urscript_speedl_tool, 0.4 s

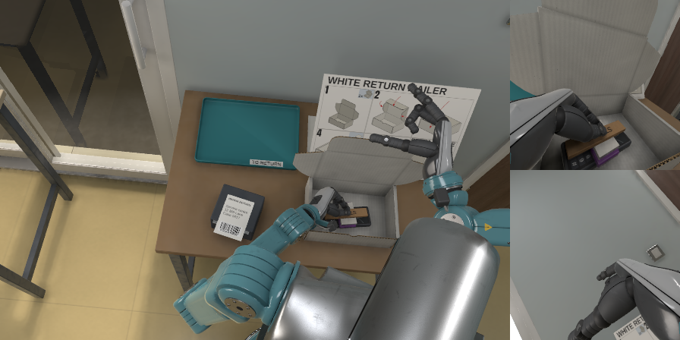R 292 664 454, -77 7 64, 60 -29 75, 72, tips 15 -12 123, 15 105 124, 6 44 75. L 313 1134 452, 77 64 -6, -8 0 -100, 0, tips 18 -41 125, 17 -52 126, 6 -44 68. Base. Camera 1997, 5 89 45, 100 -6 0

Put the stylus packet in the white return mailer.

speedl(in_tool([0.000, 0.000, 0.000, 0.00, 0.00, 0.00]), a=5) # right
rq_move(65) # right
set_thumb([0.000, 0.000, 0.000]) # right
set_index([0.000, 0.000, 0.000]) # right
set_middle([0.000, 0.000, 0.000]) # right
speedl(in_tool([0.025, 0.000, -0.020, 0.00, 0.00, 0.00]), a=5) # left
rq_move(248) # left
set_thumb([0.000, 0.030, 0.002]) # left
set_index([-0.003, -0.031, 0.001]) # left
set_middle([0.000, 0.000, 0.009]) # left
set_base([0.000, 0.000, 0.000])
